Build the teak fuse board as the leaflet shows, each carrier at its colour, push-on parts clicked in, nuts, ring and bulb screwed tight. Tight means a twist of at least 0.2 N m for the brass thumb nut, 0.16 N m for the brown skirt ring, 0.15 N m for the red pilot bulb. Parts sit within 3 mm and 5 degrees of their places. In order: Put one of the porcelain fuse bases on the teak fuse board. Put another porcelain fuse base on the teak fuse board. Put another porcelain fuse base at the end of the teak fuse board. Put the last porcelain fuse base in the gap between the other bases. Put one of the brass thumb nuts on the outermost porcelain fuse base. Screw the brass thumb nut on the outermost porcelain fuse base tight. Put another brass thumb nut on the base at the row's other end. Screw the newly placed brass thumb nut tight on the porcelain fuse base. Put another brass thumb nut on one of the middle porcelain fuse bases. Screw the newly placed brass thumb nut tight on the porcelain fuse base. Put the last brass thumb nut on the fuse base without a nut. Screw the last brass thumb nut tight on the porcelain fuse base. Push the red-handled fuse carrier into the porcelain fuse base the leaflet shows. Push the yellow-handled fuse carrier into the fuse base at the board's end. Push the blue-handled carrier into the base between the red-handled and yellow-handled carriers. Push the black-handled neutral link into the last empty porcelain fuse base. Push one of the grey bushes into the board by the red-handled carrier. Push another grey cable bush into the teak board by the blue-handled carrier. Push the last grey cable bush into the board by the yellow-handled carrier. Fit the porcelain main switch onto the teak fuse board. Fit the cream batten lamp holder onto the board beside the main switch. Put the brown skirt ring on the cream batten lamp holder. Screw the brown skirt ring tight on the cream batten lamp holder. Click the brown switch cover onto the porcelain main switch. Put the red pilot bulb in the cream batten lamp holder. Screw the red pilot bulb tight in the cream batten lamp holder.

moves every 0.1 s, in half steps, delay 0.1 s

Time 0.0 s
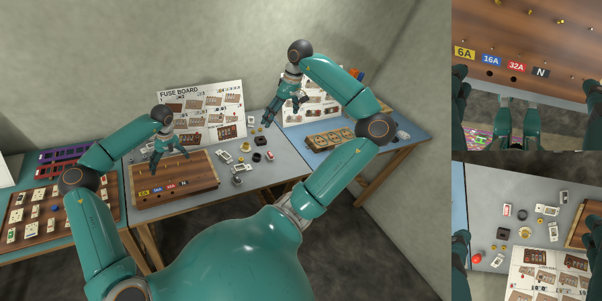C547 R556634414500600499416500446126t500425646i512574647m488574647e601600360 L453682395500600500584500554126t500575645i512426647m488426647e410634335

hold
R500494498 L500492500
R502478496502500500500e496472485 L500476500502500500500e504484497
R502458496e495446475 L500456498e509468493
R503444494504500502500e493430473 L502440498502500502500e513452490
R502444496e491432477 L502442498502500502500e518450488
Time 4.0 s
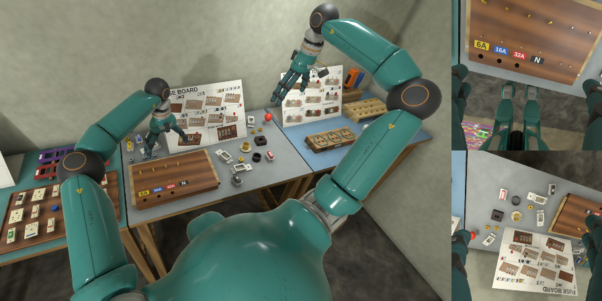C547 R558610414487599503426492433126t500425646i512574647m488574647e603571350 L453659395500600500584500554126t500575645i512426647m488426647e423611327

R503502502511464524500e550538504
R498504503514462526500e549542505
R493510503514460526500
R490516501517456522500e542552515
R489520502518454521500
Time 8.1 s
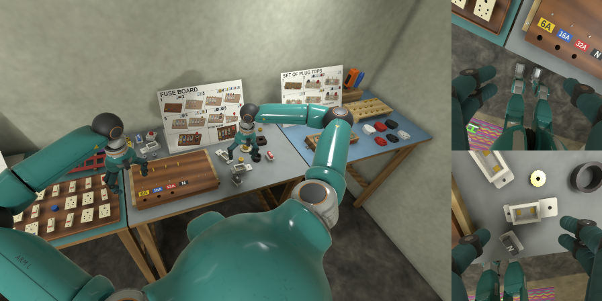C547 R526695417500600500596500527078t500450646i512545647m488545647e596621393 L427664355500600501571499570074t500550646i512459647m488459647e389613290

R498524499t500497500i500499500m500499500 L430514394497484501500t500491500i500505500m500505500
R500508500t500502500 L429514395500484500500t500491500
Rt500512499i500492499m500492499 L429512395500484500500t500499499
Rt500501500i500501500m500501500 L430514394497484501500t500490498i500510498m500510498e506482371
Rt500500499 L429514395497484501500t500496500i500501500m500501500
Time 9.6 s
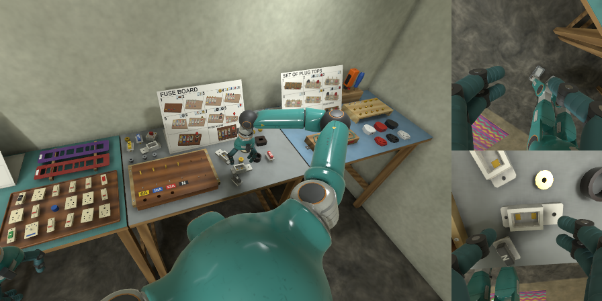C547 R526701417500600500595500533069t500456645i512543647m488543647e595623394 L381676287500600500542500591049t500534646i512467647m488467647e398604215

hold
hold
R500508500500498500500
R498520499
R498532499501498498500
R499540502
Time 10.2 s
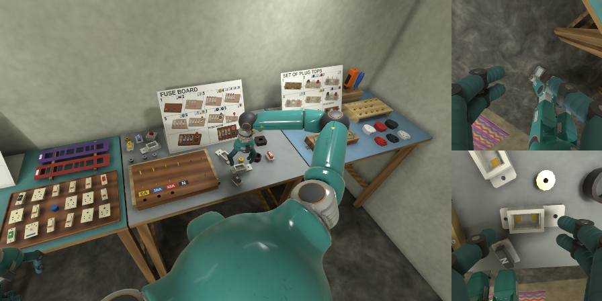C547 R526703417500600500594500534069t500456645i512543647m488543647e595624394 L381676287499600500542500591049t500534646i512467647m488467647e398604215

R501540503
R500534500
R501524498
R500514500
hold
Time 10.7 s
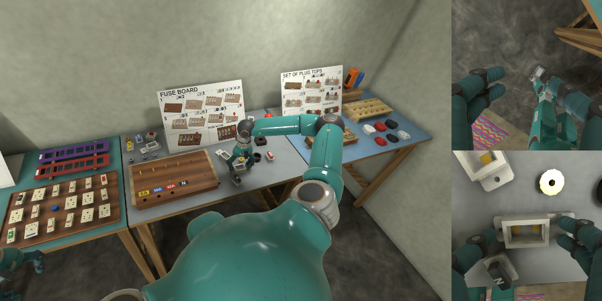C547 R526712417500600500594500534069t500456645i512543647m488543647e593629395 L381676287499600500542500591049t500534646i512467647m488467647e398604215

hold
hold
R500500500t500505500i500495500m500495500
R500502500
Rt500505500i500495500m500495500
Rt500505500i500495500m500495500
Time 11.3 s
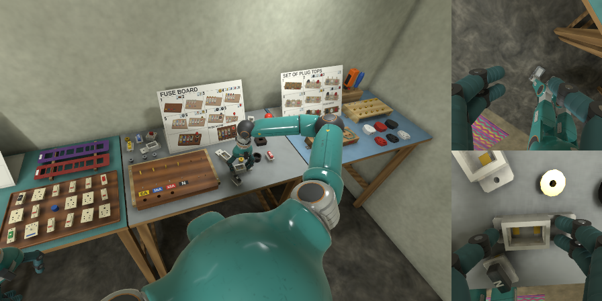C547 R526712417500600500594500534061t500460646i512539647m488539647e593629395 L381676287499600500542500591049t500534646i512467647m488467647e398604215

Rt500505500i500495500m500495500
Rt500505500i500495500m500495500
Rt500505500i500495500m500495500
Rt500505500i500495500m500495500
Rt500500499i500495500m500495500
Rt500507499i500495499m500495499
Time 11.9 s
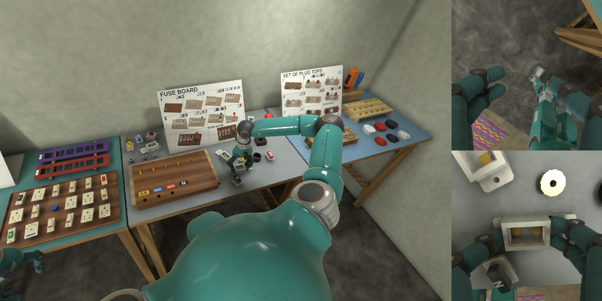C547 R526712417500600500594500534049t500465646i512532647m488532647e593629395 L381676287499600500542500591049t500534646i512467647m488467647e398604215

Rt500521494i500485496m500485496
Rt500534487i500476492m500476492
Rt500536485i500473491m500473491
Rt500536485i500472491m500472491
hold
R500496500t500535486
R498482499
R492466497500496500500
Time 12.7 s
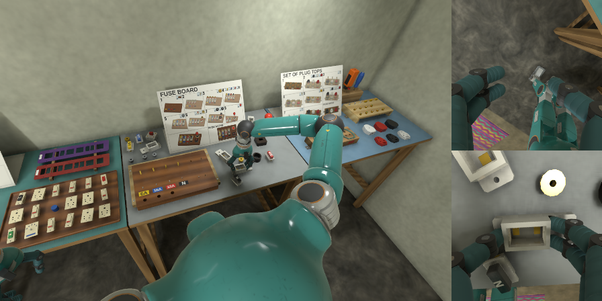C547 R526712417500600500594500534045t500468645i512531646m488531646e593629395 L381676287499600500542500591049t500534646i512467647m488467647e398604215

R468458491500482500500
R436456485500466500500
R404464479500452500500e427496525
R386472474500444500500e407500526
R378478472500442500500e395506523
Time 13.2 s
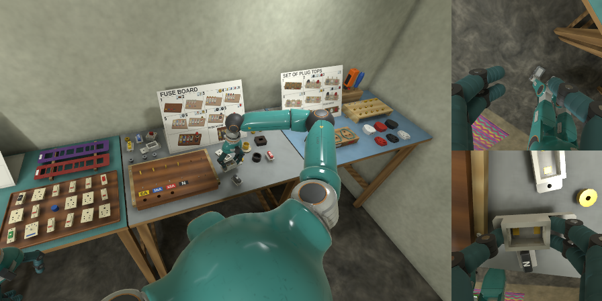C547 R510702413500600500581500559045t500468645i512531646m488531646e585627398 L381676287499600500542500591049t500534646i512467647m488467647e398604215

R380484473500442500500e392510516
R380486473500442500500
R378486472500442500500 L500500500
R378486472500442500500
R378488472502442501500
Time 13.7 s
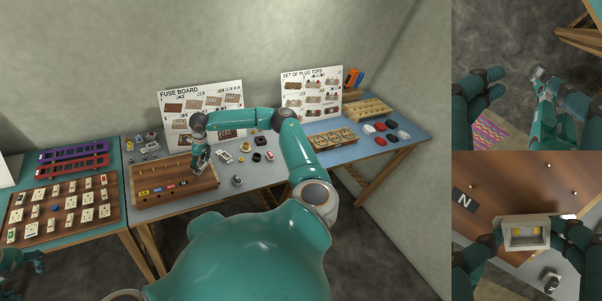C547 R475697405500600500534500594045t500468645i512531646m488531646e549629401 L381676287499600500542500591049t500534646i512467647m488467647e397604215

R378488472502440501500
R381488471500440500500
R387490473500444500500
R395494475502450501500
R413498480502458501500
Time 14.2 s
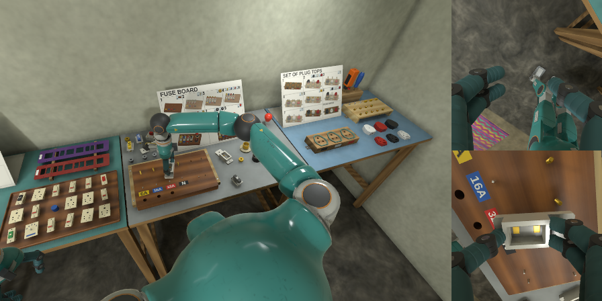C547 R446695398500600500486501599045t500468645i512531646m488531646e523630393 L381676287499600500542500591049t500534646i512467647m488467647e397604215

R433502486502466501500
R459506493502480501500
R478508498501490503500
R491506499
R496504500
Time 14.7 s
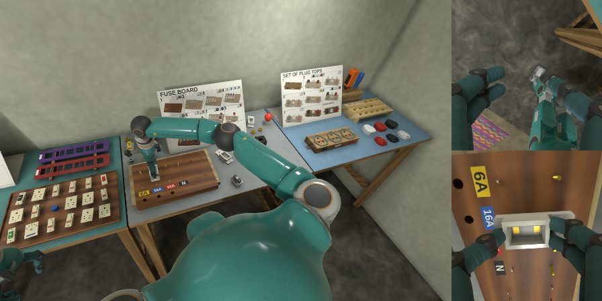C547 R433696395500600500465500594045t500468645i512531646m488531646e507632382 L381676287499600500542500591049t500534646i512467647m488467647e397604215

hold
hold
hold
R503502499
R504504498
R504508498500498500500
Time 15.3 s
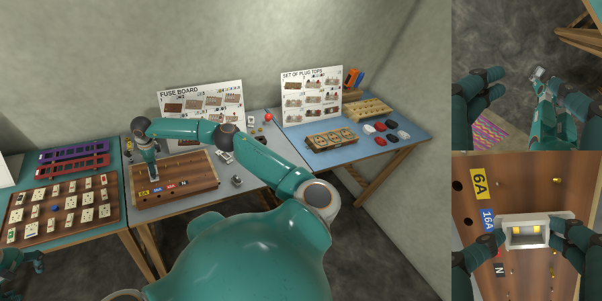C547 R433697395499600500465500594045t500468645i512531646m488531646e507632381 L381676287499600500542500591049t500534646i512467647m488467647e397604215

R501510498
R501510498
R500508500
R500508500
R500510500
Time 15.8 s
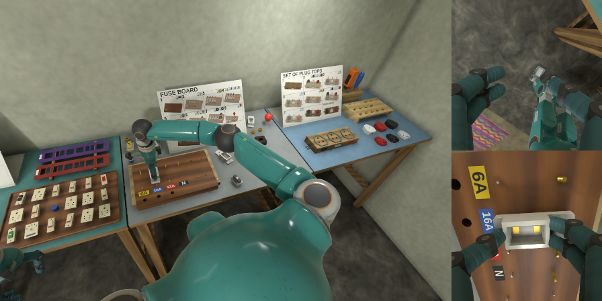C547 R433700395499600500464500593045t500468645i512531646m488531646e507634382 L381676287499600500542500591049t500534646i512467647m488467647e397604215

R500510500
R500510500
R500510500
R500510500
R500510500
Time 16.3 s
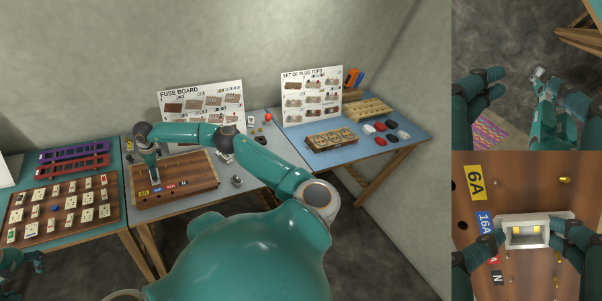C547 R433702395499600500464500593045t500468645i512531646m488531646e507635382 L381676287499600500542500591049t500534646i512467647m488467647e397604215

R500510500
R500508500
R500508500
R500508500
hold
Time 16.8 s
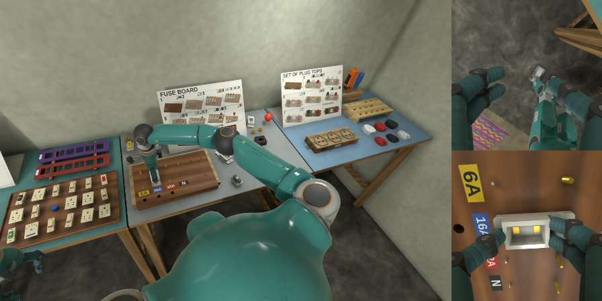C547 R433705395499600500464500593045t500468645i512531646m488531646e507636381 L381676287499600500542500591049t500534646i512467647m488467647e397604215

hold
R500500500
hold
hold
hold
hold
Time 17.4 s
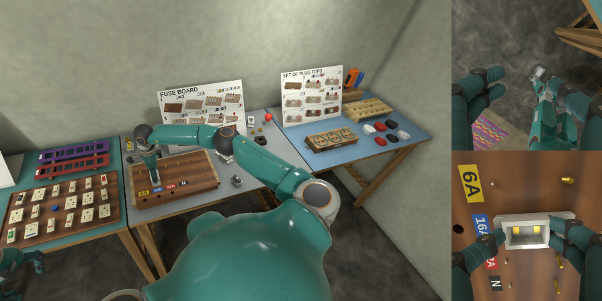C547 R433704395499600500464499593047t500467645i512531647m488531647e507636381 L381676287499600500542500591049t500534646i512467647m488467647e397604215

hold
Rt500519495i500485497m500485497
R500500500t500501500i500499500m500499500
R500498500t500499500i500501500m500501500
R500496500t500498500i500503500m500503500
R500482500t500497500i500503500m500503500
R504466500500504500500t500494500i500507500m500507500
R526456505500516500500t500494500i500506500
R553456510498532499500t500496500
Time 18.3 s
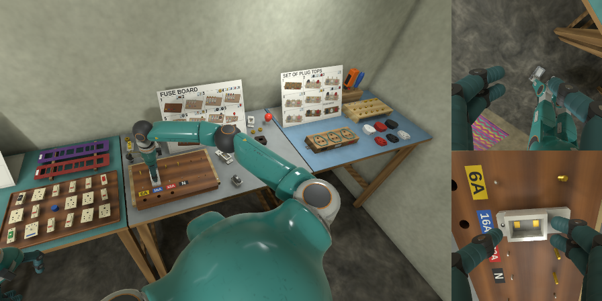C547 R435698395499600500469499595059t500461645i512538647m488538647e510633384 L381676286499600500542500591049t500534646i512467647m488467647e398604215

R585466516498550499500
R606482520500562500500t500504500i500496500m500496500
R618496523498568499500t500507499i500494499m500494499
R617502521498568499500t500503500i500497500m500497500
R611506519498566499500t500509499i500493499m500494499
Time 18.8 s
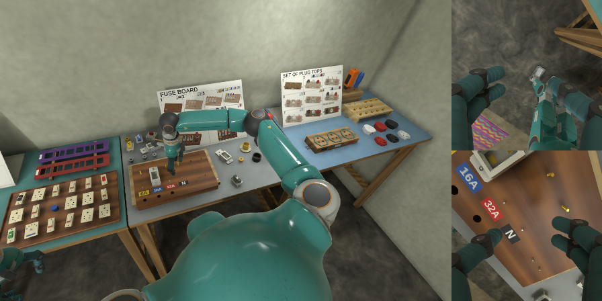C547 R463693400499600501523500597053t500465645i512535646m488535646e538628399 L381676287499600500542500591049t500534646i512467647m488467647e398604215

R602508518498562499500t500499501i500500501m500500501
R585510516498550499500i500501500
R563512512498538499500
R538514508498524499500i500501500
R520514506
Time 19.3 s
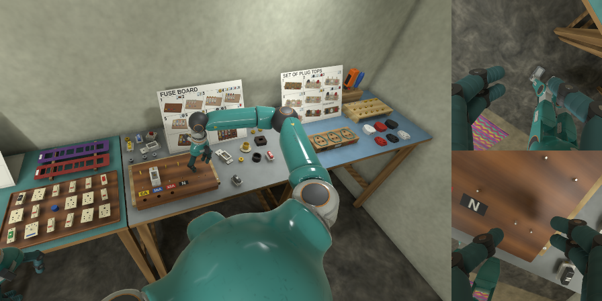C547 R482696404500600500560500580054t500464646i512535646m488535647e556628402 L381676287499600500542500591049t500534646i512467647m488467647e398604215

R508508503501504498500
hold
R498500499500500500500
R500500500
R500500500 B501500500
B507496496
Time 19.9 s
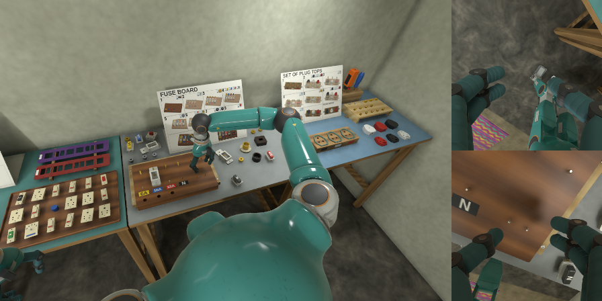C547 R484697404500600500562500578054t500464646i512535647m488535647e558629402 L381676287499600500542500591049t500534646i512467647m488467647e397604215

B517490488
B530483479
B541476472
B548471468
B552469466
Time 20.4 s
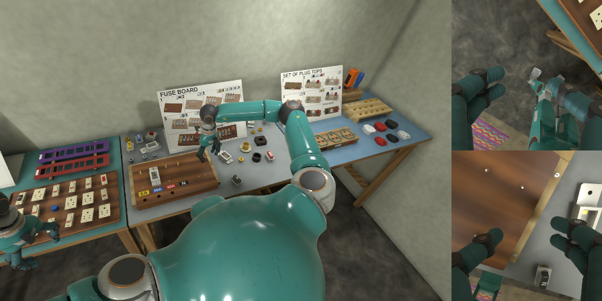C547 R491697422500600500567500574054t500464646i512535647m488535647e564629413 L381676312500600501548500588049t500534646i512467647m488467647e393604234

B552469465
B549470466
B544474470
B535479476
B524486483
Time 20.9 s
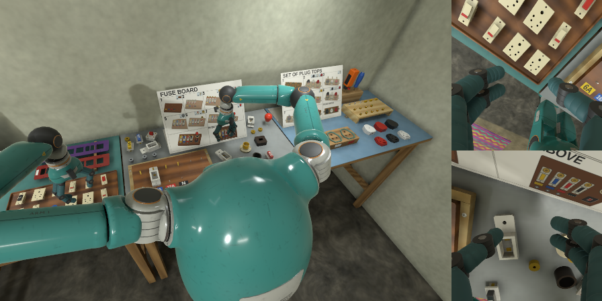C547 R508697455500600500576500565054t500464646i512535647m488535647e580628437 L386676359499600500558500581049t500534646i512467647m488467647e388604281

B512493491
hold
hold
hold
hold
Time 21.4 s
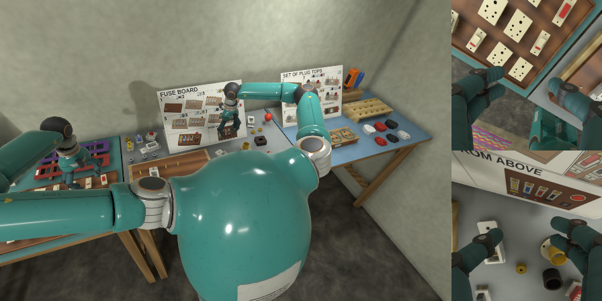C547 R512697459500600500577500564054t500464646i512535647m488535647e584628442 L387676366499600501560500580049t500534646i512467647m488467647e388604293

hold
hold
hold
R515498501500504500500
R535498504500508500500
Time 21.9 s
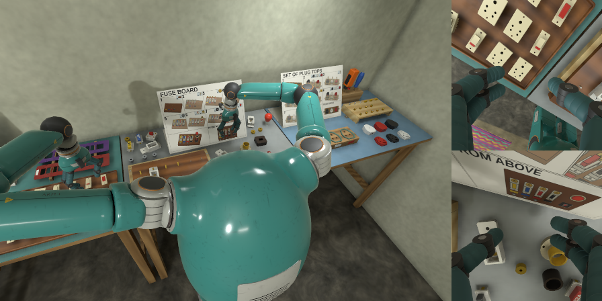C547 R512697460500600500577500564054t500464646i512535647m488535647e584629442 L387676366499600500560500580049t500534646i512467647m488467647e388604293

R564498507502512501500
R589494508501518503500
R614492510501524503500
R627492515502528501500
R633492520502528501500
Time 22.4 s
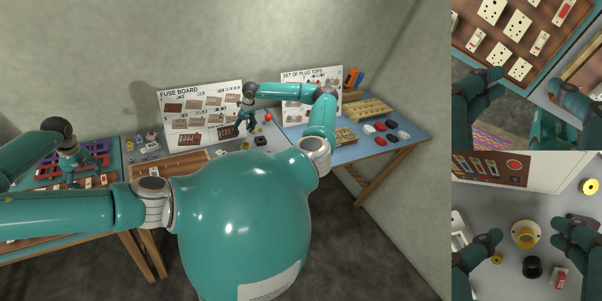C547 R538695463499600502588500548054t500464646i512535647m488535647e607625434 L387676367499600500560500580049t500534646i512467647m488467647e388604293

R631492527504528501500
R622490545504528501500
R603492566502528501500e537484469
R562494596502528501500
R518496618502528501500
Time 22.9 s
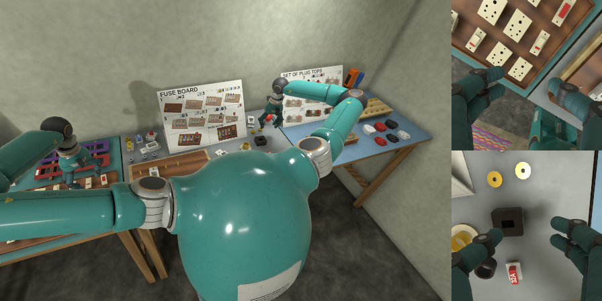C547 R566694475498600504597501526054t500464646i512535647m488535647e622621424 L387676366499600500560500580049t500534646i512467647m488467647e388604293

R481498621504528500500
R456500607504526500500
R436500581504524500500
R423502557505520498500
R431514532505516498500
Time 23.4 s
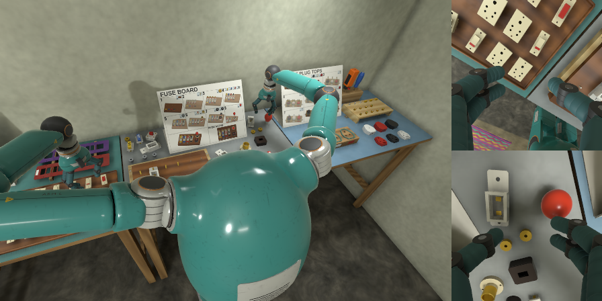C547 R557693502499600507600501502054t500464646i512535647m488535647e603627436 L387676367499600500560500580049t500534646i512467647m488467647e388604293

R446530514503514499500
R468536505502512501500
R483532500502508501500
R494522500
R496514499
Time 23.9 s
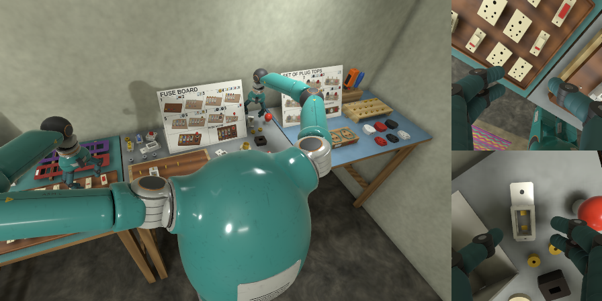C547 R547701505500600508600500491054t500464646i512535647m488535647e591632441 L387676367499600500560500580049t500534646i512467647m488467647e388604293

R500508500
hold
R500500500
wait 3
R497508501
R496518500
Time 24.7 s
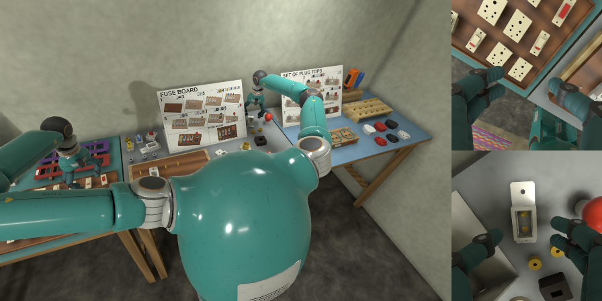C547 R547702505500600508600501491054t500464646i512535647m488535647e590633441 L387676367499600500560500580049t500534646i512467647m488467647e388604293

R494530498501500498500
R496536499
R498538499
R500534500
R500522500
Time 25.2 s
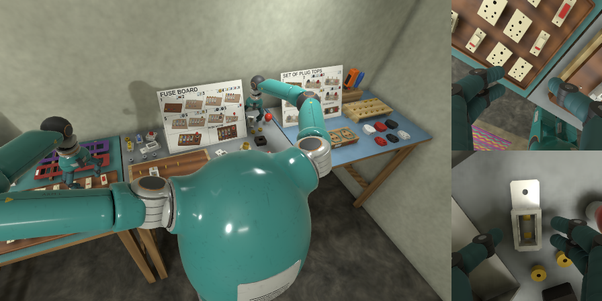C547 R545711505501600509600500491054t500464646i512535647m488535647e588637441 L387676367499600500560500580049t500534646i512467647m488467647e388604293

R499512502
hold
hold
hold
R501502498t500505500i500495500m500494500
R501504498
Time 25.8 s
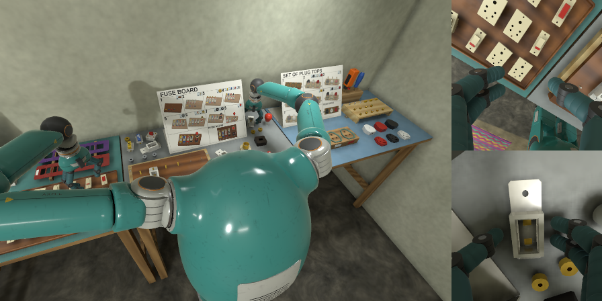C547 R545713505501600509600500491054t500464646i512535647m488535647e588638441 L387676367499600500560500580049t500534646i512467647m488467647e388604293

R500504500t500505500i500495500m500494500
Rt500505500i500495500m500494500
Rt500505500i500495500m500494500
Rt500506500i500495500m500494500
Rt500506500i500495500m500494500
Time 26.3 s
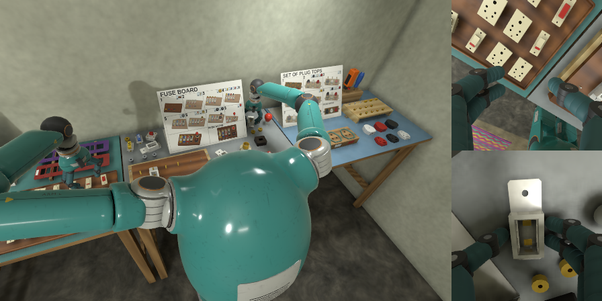C547 R545713505501600509600500491039t500471646i512528647m488527647e588638441 L387676367499600500560500580049t500534646i512467647m488467647e388604293

Rt500506500i500495500m500499499
Rt500500499i500495500
Rt500513495i500491497m500488496
Rt500526489i500481493m500477492
Rt500535482i500474489m500471489
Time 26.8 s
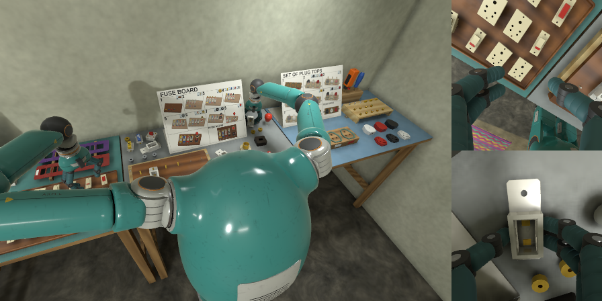C547 R545714505501600509600500491031t500475645i512523647m488524646e588638441 L387676367499600500560500580049t500534646i512467647m488467647e388604293

hold
Rt500534483
Rt500533484
R500498500
R500490500
R500480500
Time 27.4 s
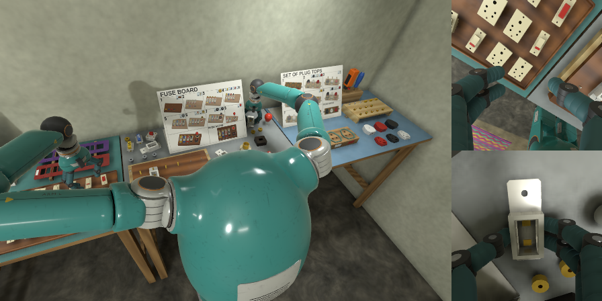C547 R545714505501600509600500491029t500477645i512523646m488523646e588639441 L387676367499600500560500580049t500534646i512467647m488467647e388604293

R502466501
R503456499
R504444500500498500500
R507438498500496500500
R516436497500494500500
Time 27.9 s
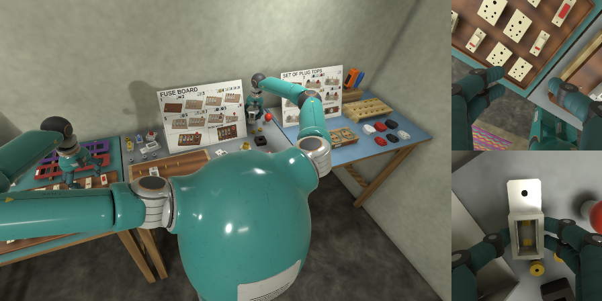C547 R546704505501600509600500492029t500477645i512523646m488523646e590634441 L387676367499600500560500580049t500534646i512467647m488467647e388604293

R527440495
R551460485500496500500
R569478468500494500500e573472472
R574494434498492499500
R562496403497492501500
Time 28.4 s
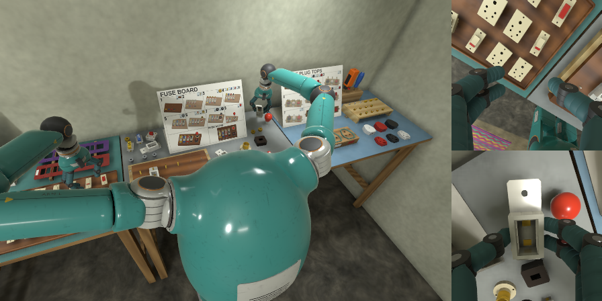C547 R556692502501600510600500497029t500477645i512523646m488523646e602626437 L387676367500600500560500580049t500534646i512467647m488467647e388604293

R542500381500492500500
R518500377500490500500
R483502379498490499500
R450502387497492501500
R423504403497492501500
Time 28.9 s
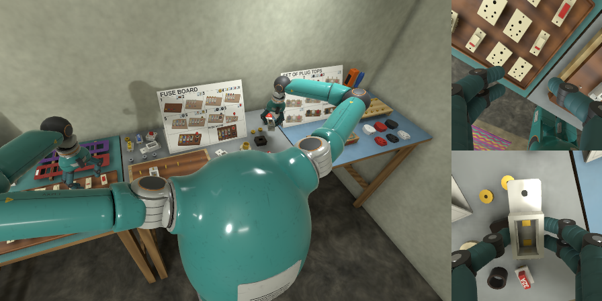C547 R565691472500600510600499505029t500477645i512523646m488523646e624619422 L387676366499600500560500580049t500534646i512467647m488467647e388604293

R404504415497492501500e465504532
R393502426498492499500e442508547
R388502433498490499500e427514554
R384500438499490502500
R388504439500492500500
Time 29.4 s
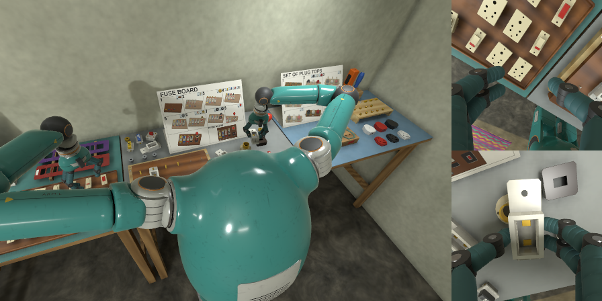C547 R540692449499600509599500513029t500477645i512523646m488523646e613621430 L387676367499600501560500580049t500534646i512467647m488467647e388604293

R386502440500492500500i500474489
R386502438499492502500
R388502439499492502500e380510530
R386502438499490502500
R386502438500490500500
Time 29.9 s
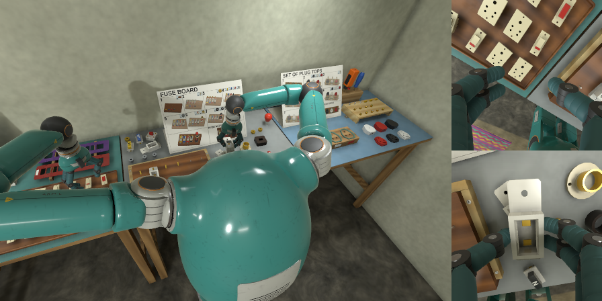C547 R510693433498600509598500521029t500477645i512523646m488523646e584626442 L387676367499600500560500580049t500534646i512467647m488467647e388604293

R386502438500490500500
R388502439499492502500
R388504439499492502500
R394506441500492500500
R401506446502492501500
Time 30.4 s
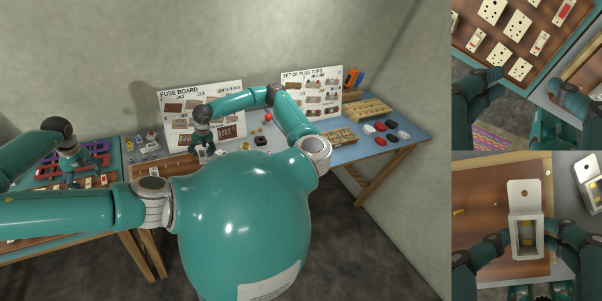C547 R480693416498600508596500529029t500477645i512523646m488523646e550629441 L387676367499600500560500580049t500534646i512467647m488467647e388604293

R420510457501494503500
R442512468499494502500
R463512480
R480510490
R491506497
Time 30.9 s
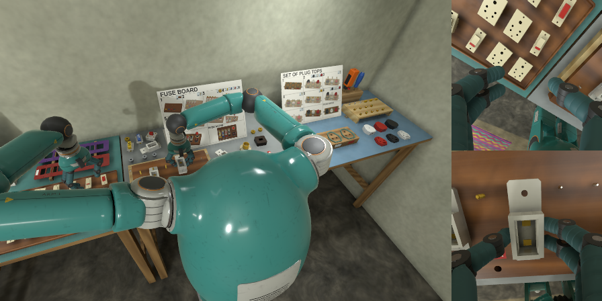C547 R460696405498600508594499534029t500477645i512523646m488523646e529631433 L387676367499600500560500580049t500534646i512467647m488467647e388604293

hold
hold
hold
R501502498
R501506496502498501500
R501510496500496500500
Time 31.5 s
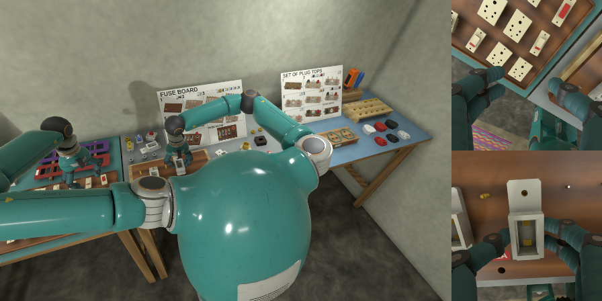C547 R459698405497600508594500534029t500477645i512523646m488523646e528632432 L387676367499600500560500580049t500534646i512467647m488467647e388604293

R501510498500498500500
R500510500
R500512500
R500512500
R500510500i500473488
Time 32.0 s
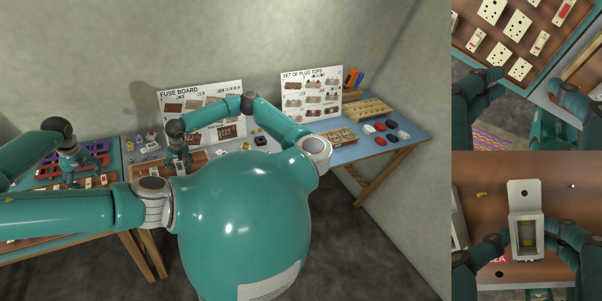C547 R459701404497600508594500535029t500477645i512523646m488523646e528634432 L387676367499600500560500580049t500534646i512467647m488467647e388604293

R500510500
R500510500
R500510500
R500510500
R500510500
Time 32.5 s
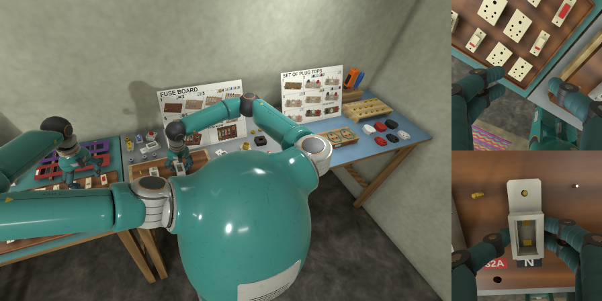C547 R459704404497600509594500535029t500477645i512523646m488523646e528635432 L387676367499600500560500580049t500534646i512467647m488467647e388604293

R500510500
R500512500
R500512500
R500508500
R500500500
